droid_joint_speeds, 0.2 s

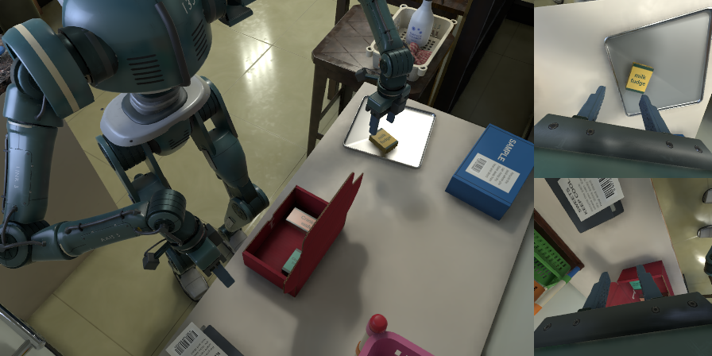R joints 30 41 -43 120 42 -88 -36, 440 -167 896, 35 16 -92, -94 5 -35, 45. L joints 53 80 -79 103 77 -67 22, 372 434 839, 1 0 -100, 5 100 0, 58. Torso joints 434. Base. Camera 796 -312 1734, -46 36 -81, 66 75 -4

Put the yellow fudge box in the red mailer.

[0.00, 0.00, 0.00, 0.00, 0.00, 0.00, 0.00, 0.59, -0.07, 0.18, 0.03, -0.28, 0.23, 0.14, -0.62, 0.47, 0.000, 0.000, 0.000, 0.00]
